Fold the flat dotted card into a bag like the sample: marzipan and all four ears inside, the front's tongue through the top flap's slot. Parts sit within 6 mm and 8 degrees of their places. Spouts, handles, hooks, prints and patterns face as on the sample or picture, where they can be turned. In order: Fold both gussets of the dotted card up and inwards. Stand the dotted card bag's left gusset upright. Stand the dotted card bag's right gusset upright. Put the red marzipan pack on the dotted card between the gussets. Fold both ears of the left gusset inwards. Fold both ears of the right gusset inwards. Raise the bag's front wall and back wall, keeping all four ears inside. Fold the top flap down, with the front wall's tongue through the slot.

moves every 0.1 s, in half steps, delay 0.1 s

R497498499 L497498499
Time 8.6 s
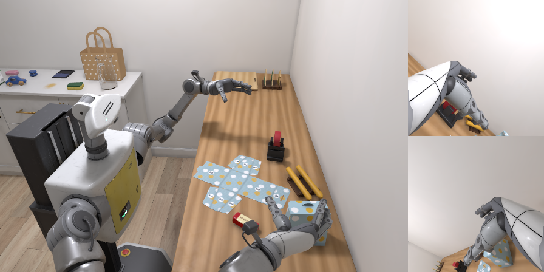C533 R552629376519504598598502481104t509490633i525612635m507613635r489613631e460686303 L533635538549506413414516452104t509510633i525388635m506387635r489387631e440710582

R497494499 L497494499
R497482499e503484501 L497482499e502482499
R497466499e501468502 L497464499e502466499
R496452500e503456501 L496452500e503454501
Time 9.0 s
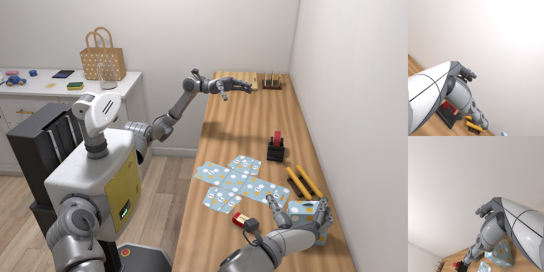C533 R553626376519504598598502481104t509490633i525612635m507613635r489613631e460684303 L533632538549505413414516452104t509510633i525388635m506387635r489387631e440708582

R496448500e504454500 L497448499e504450505
R497452499e504458500 L497452499e503454503
R499456498e503460501 L497456499e503458501
R497460499e501464502 L497460499e502462499
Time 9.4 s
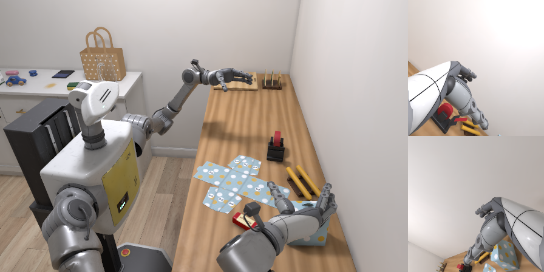C533 R552616376519504598598502481104t509490633i525612635m507613635r489613631e460674303 L533622538549506413414516452104t509510633i525388635m506387635r489387631e441698583

R497462499e501464502 L497460499e502462499
R497462499e501464502 L497460499e502462499
R497462499e501464502 L497462499e499462498
R496470500e496470501 L497470499e496470495
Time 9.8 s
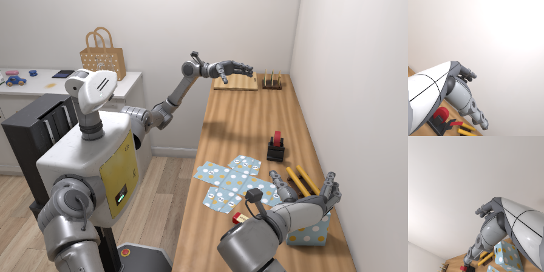C533 R552607376519504598598502481104t509490633i525612635m507613635r489613631e460664303 L533613538549506413414516452104t509510633i525388635m506387635r489387631e441687583

R497486499
R497496499
hold
L497494499
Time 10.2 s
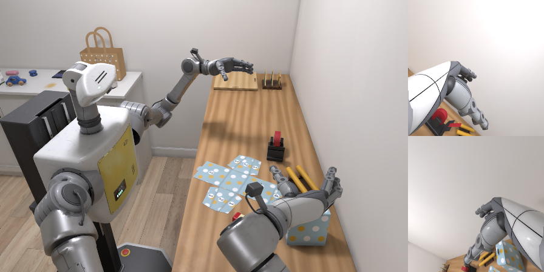C533 R552605376519504598598502481104t509490633i525612635m507613635r489613631e460662303 L533612538549506413414516452104t509510633i525388635m506387635r489387631e440686582

hold
hold
Li499500500m500505500r500501500
Li496500500m499530495r499519501
Li494500500m499557473r499551488
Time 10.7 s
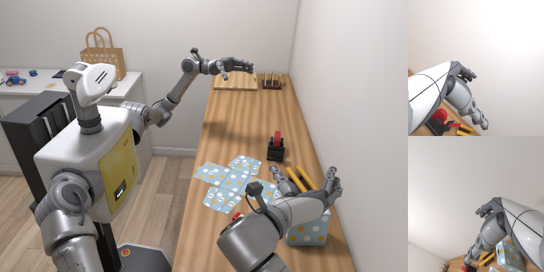C533 R552605376519504598598502481104t509490633i525612635m507613635r489613631e460662303 L533611538549505413414516452104t509510633i525387635m506389635r489387631e440686582

Li493500500m500553455r500565456
Lm501529455r501544447
Lm501508474r502515461
hold
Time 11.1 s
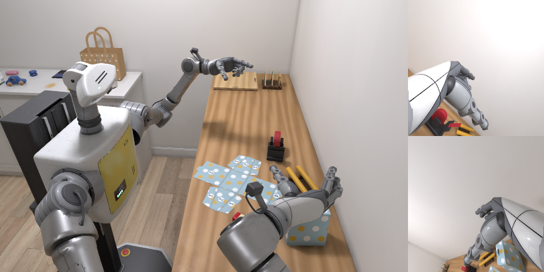C533 R552605376519504598598502481104t509490633i525612635m507613635r489613631e460662303 L533611538549505413414516452074t509510633i517388634m506452586r488457583e440686582

Lm500501497r501500493
Lr500499495
hold
L497498497
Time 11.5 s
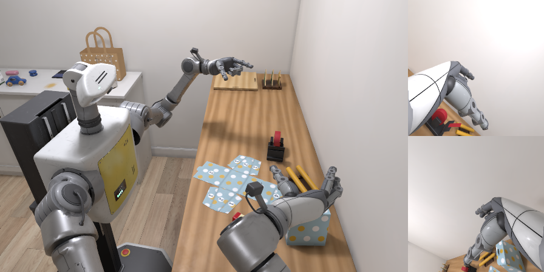C533 R552605376519504598598502481104t509490633i525612635m507613635r489613631e460662303 L533611538549505413414516452073t509510633i516388634m506453581r490457572e440686582

L497492492494504500500
L494484485485510499500e506500498
L491474476474514499500e506500498
L487464471462520501500e510500498
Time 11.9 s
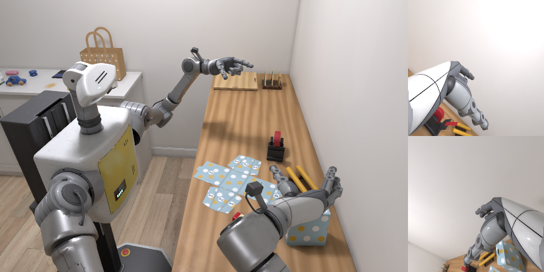C533 R552605376519504598598502481104t509490633i525612635m507613635r489613631e460662303 L532609536546501411412513454073t509510633i516388634m506453581r489456571e441686582

L486454469450528504500e516502498
L487444471438534506500e520502497
L488438479427540510500e523502494
L491434488416546516500e527502492
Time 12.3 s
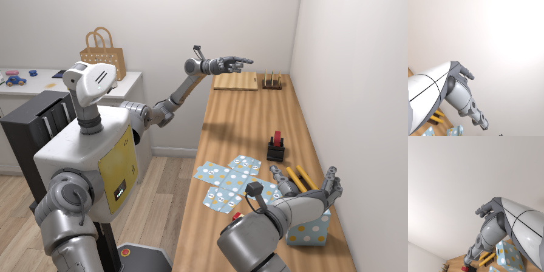C533 R552605376519504598598502481104t509490633i525612635m507613635r489613631e460662303 L529599530529469409404497471073t509510633i516388634m506453581r489456571e443685582

L499432496410552523500e533502492
L509434501408556528500e543500490
L521436499407562532500e552496491
L532442488410568538500e566490488
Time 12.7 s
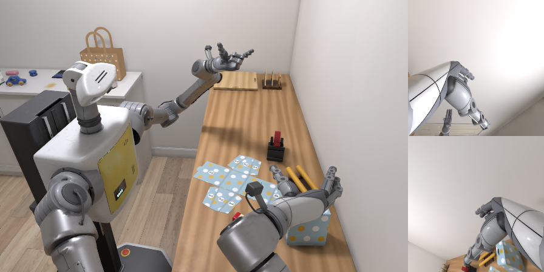C533 R552605376519504598598502481104t509490633i525612635m507613635r489613631e460662303 L529581530508416446406475525073t509510633i516388634m506453581r489456571e453684580

L547452476412572545500e577484482
L565466461418572554500e577474484
L581488442424574565500
L597516421430572577500
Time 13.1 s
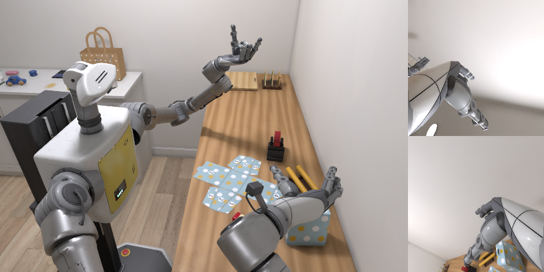C533 R552605376519504598598502481104t509490633i525612635m507613635r489613631e460662303 L540572528522403492438480576073t509510633i516388634m506453581r489456571e465681578

L599542399440568586500e567456486
L593570376450564595500e563450485
L581598361459558603500e560448484
L567626360469550607500e553452487
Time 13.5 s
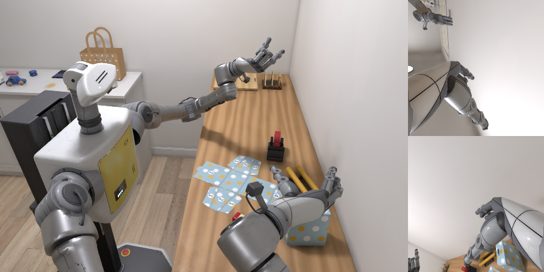C533 R552605376519504598598502481104t509490633i525612635m507613635r489613631e460661303 L564582508576435508491502600073t509510633i516388634m506453581r489456571e480674573

R497498499 L556646375474544608500e546456485
L546656393474536608500e542468480
L535658410475530605500e537482478
L521652420476526601500e533492475
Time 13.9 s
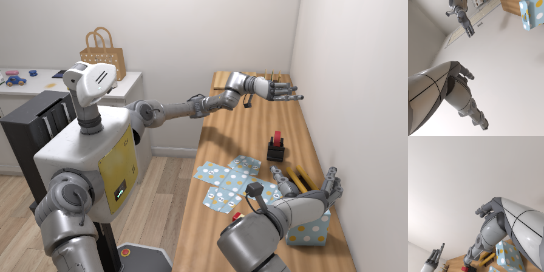C533 R552605375519504598598502481104t509490633i525612635m507613635r489613631e460661303 L579615480599507486512528595073t509510633i516388634m506453581r489456571e491668568

L504640426475522594500
L487622430480518589500
L476604436483516581500
L468586443486514571500e525498476
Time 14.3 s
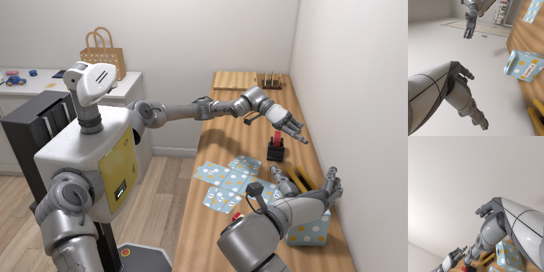C533 R552605375519504598598502481104t509490633i525612635m507613635r489613631e460661303 L579651461563568463496550586073t509510633i516388634m506453581r489456571e499668561

L466570453491512561500e522496479
L466552461493510550500e520496480
L471538468494508541500e516500481
L476526477497506531500e513500484
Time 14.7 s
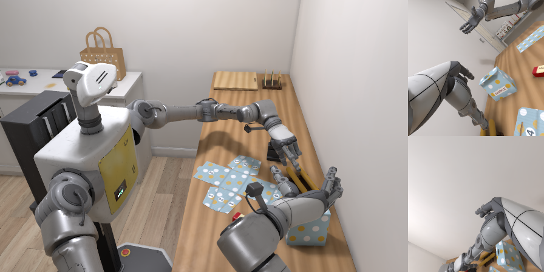C533 R552605375519504598598502481104t509490633i525612635m507613635r489613631e459661303 L571667451526585454481552583073t509510633i516388634m506453581r489456571e502668558

L482516485499504520500e510500488
L489508493500502511500e506502493
Le503502497
hold
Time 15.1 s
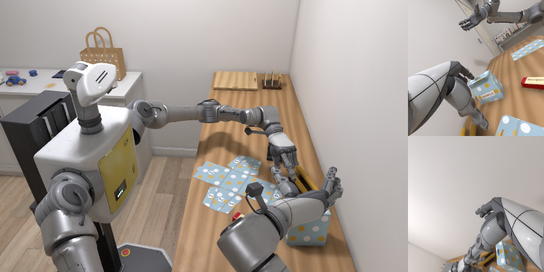C533 R552605375519504598598502481104t509490633i525612635m507613635r489613631e460661303 L567670448514587452476550583073t509510633i516388634m506453581r489456571e503668557

hold
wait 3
L497496499
hold
hold
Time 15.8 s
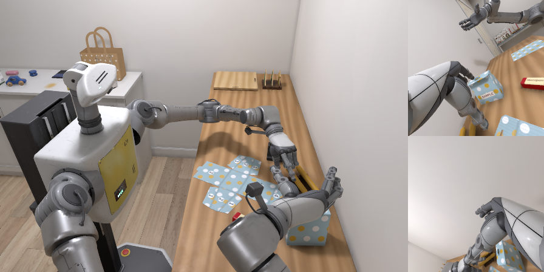C533 R552605375519504598598502481104t509490633i525612635m507613635r489613631e460661303 L567670448514587452476550583073t509510633i516388634m506453581r489456571e503668557

L496498501
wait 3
Ri499500500m500497500
Ri497500500m499479497r499486501
Ri494500500m499449481r499458493
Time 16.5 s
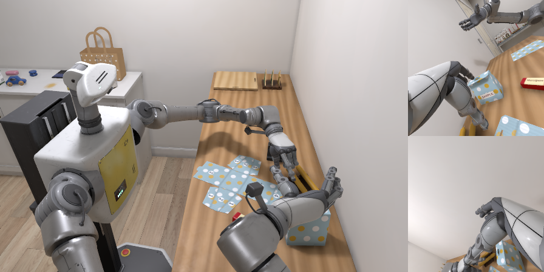C533 R552605375519504598598502481104t509490633i525612635m507612635r489613631e460661303 L567670448514587452476550583073t509510633i516388634m506453581r489456571e503668557

Ri493500499m500443455r500436464
Rm501463452r501451446
Rm501487469r502478456
hold
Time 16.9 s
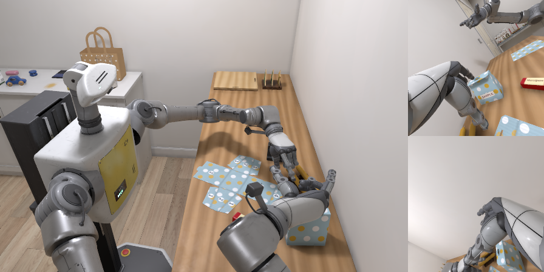C533 R552605375519504598598502481075t509490633i517612634m506549592r488546596e460661303 L567670448514587452476550583073t509510633i516388634m506453581r489456571e503668557

Rm500500496r501499493
Rm500500498r500500495
hold
hold
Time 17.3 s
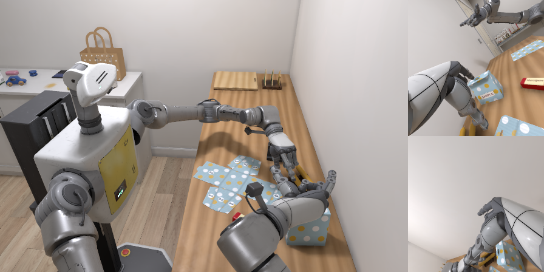C533 R552605375519504598598502481074t509490633i517612634m506547580r490543574e460661303 L567670448514587452476550583073t509510633i516388634m506453581r489456571e503668557

R493492505504498500500
R488480507513496501500e503502503
R479466512522492502500e500500500
R471454513531488503500e503502503 L498498501
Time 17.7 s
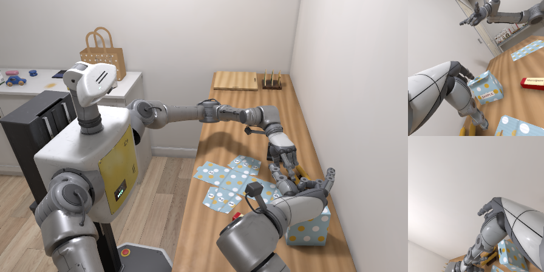C533 R551602376517498598598504483074t509490633i517612634m506547580r489543572e459661302 L567670448514587452476550583073t509510633i516388634m506453581r489456571e503667557

R464442513541486508500e503504503
R461432510549482512500e501506502
R458424503559478516500e504506505
R459420492568474522500e501506504
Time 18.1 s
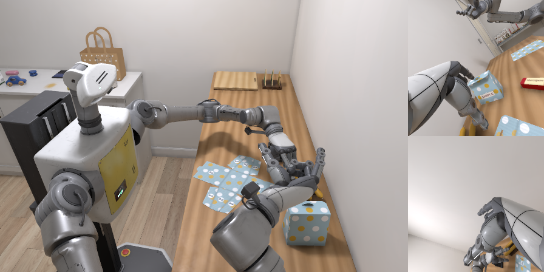C533 R543588379507467594599514498074t509490633i517612634m506547580r489543572e459661302 L567670448514587452476550583073t509510633i516388634m506453581r489456571e503667557

R463420482572472529500e498508501
R476426469580470537500e501508504
R489438459584466543500e501510504
R507454450587464551500e501510504
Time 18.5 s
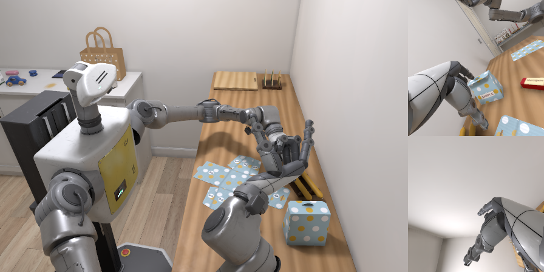C533 R537572374503428569592528526074t509490633i517612634m506547580r489543572e458661301 L567670448514587452476550583073t509510633i516388634m506453581r489456571e503667557

R525476446589464561500
R543504450588464570500
R559536459587464579500
R569570472585464586500e498506501
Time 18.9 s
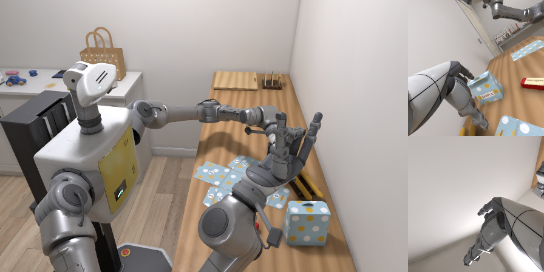C533 R545567359536407511560532574074t509490633i517612634m506547580r489543572e457661301 L567670448514587452476550583073t509510633i516388634m506453581r489456571e503667557

R569602489581466592500e499510503
R562630511574470596500e498506501
R547652529568474598500e495502498
R530668540563476600500e492498495
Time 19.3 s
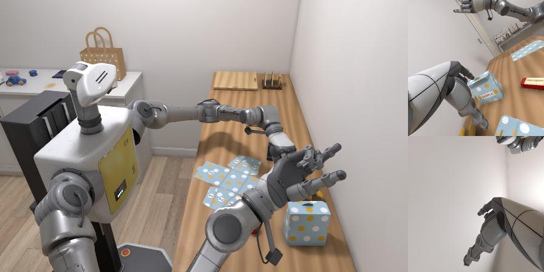C533 R560588356583446484526513596074t509490633i517612634m506547580r489543572e456663301 L567670448514587452476550583073t509510633i516388634m506453581r489456571e503668557

R514670538561478601500e489500493
R503666526562484599500e490502495
R495652515564490592500
R486636509562496586500
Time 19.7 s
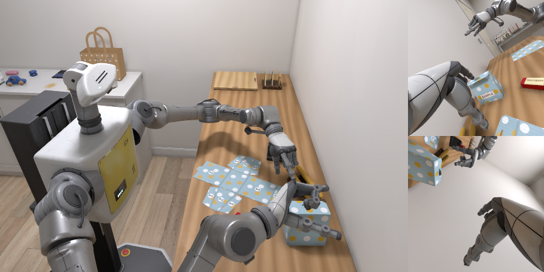C533 R566632364595531493515474595074t509490633i517612634m506547580r489543572e453666300 L567670448514587452476550583073t509510633i516388634m506453581r489456571e503667557

R478616510558498581500
R471598513553498574500
R466578517545500564500e492502496
R466560517537500554500e494498496
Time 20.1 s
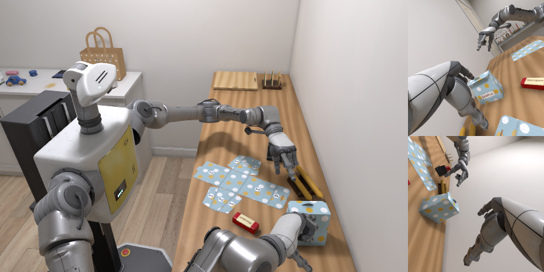C533 R559659368563576518536451579074t509490633i517612634m506547580r489543572e450667299 L567670448514587452476550583073t509510633i516388634m506453581r489456571e503667557

R469546514530500546500
R474534510525502538500
R480522510519502527500
R488512507510500515500
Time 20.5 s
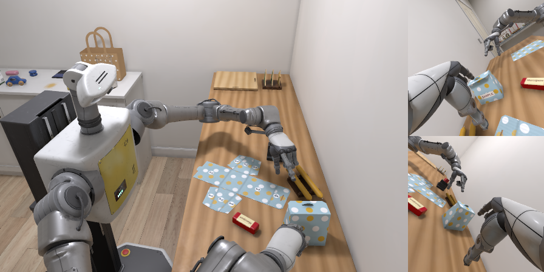C533 R553668371539586534552449569074t509490633i517612634m506547580r489543572e448667298 L567670448514587452476550583073t509510633i516388634m506453581r489456571e503668557

R492502503505500507500
R496498501501500502500
hold
hold
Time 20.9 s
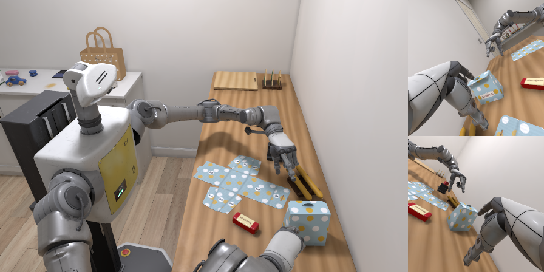C533 R551670372532587538556450566074t509490633i517612634m506547580r489543572e448668298 L567670448514587452476550583073t509510633i516388634m506453581r489456571e503668557

hold
hold
hold
R496496500
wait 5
B498504498
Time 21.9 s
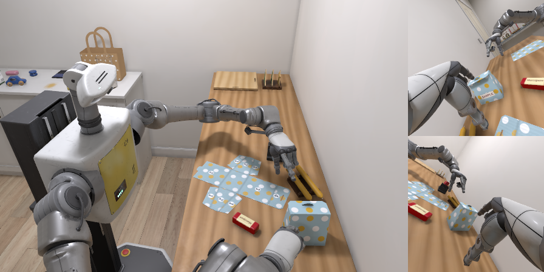C533 R551670372532587538556450566074t509490633i517612634m506547580r489543572e448668298 L567670448514587452476550583073t509510633i516388634m506453581r489456571e503668557

B494511495
B490520491
B487528488
R498496507 B483535485
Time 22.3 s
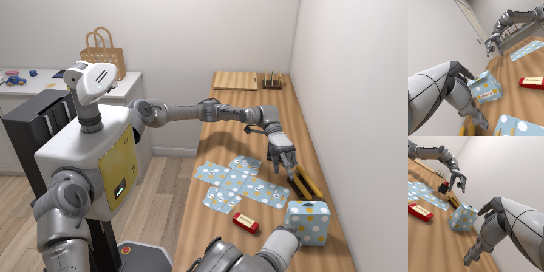C533 R549670374533587538557450565074t509490633i517612634m506547580r489543572e444668302 L566670449513587452477549584073t509510633i516388634m506453581r489456571e503667560

B480541483
B477547480
B475553477
B473557475
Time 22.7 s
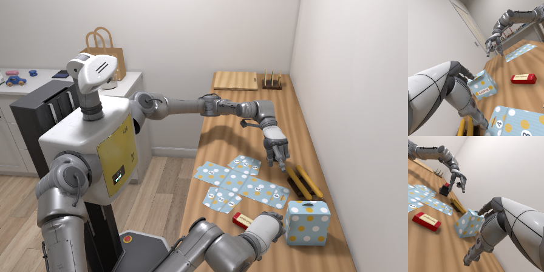C533 R540670386535587536560450562074t509490633i517612634m506547580r489543572e433668319 L561670460511587452481549585073t509510633i516388634m506453581r489456571e505667574

B472560474
B471562474
B471563473
B470563473
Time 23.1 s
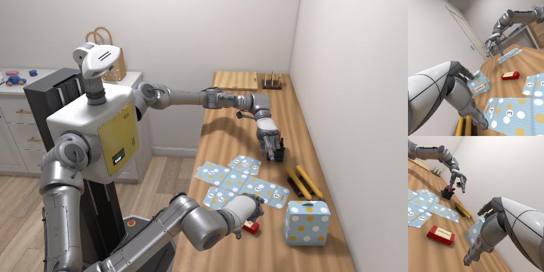C533 R528670405538587533565450557074t509490633i517612634m506547580r489543572e413668352 L556670478506587451489550586073t509510633i516388634m506453581r489456571e510668598

B471562473
B472559475
B474556476
B475552478
